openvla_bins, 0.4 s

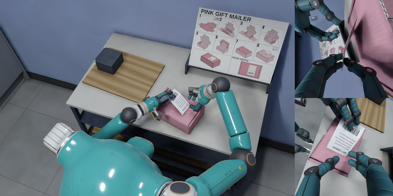R 208 18 1393, -35 29 89, 11 -93 34, 21, tips 0 -20 145, 12 19 146, -12 18 147. L 113 -10 1422, 83 -37 42, -22 46 86, 0, tips 0 6 145, 12 -7 146, -12 -7 146. Base. Camera 2129, -8 -60 -80

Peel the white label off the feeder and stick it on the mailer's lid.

108 121 144 128 128 128 42 128 128 128 128 128 128 128 128 128 132 136 134 177 78 162 0 128 128 128 128 128 128 128 128 128 128 128 128
